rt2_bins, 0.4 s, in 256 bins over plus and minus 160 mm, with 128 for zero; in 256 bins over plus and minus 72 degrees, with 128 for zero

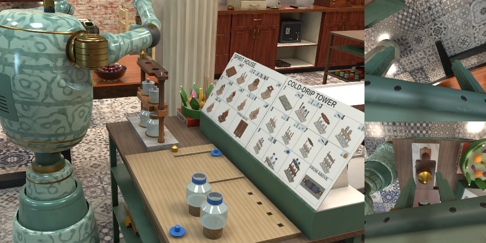R 539 38 1111, 0 1 -100, 98 -22 -1, 39. L 375 398 1064, 0 0 -100, -43 90 0, 110. Base. Camera -728 -1352 1520, 69 62 -37, 68 -74 2

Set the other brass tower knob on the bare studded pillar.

0 105 77 141 130 126 118 165 128 128 128 128 128 128 0 128 128 128
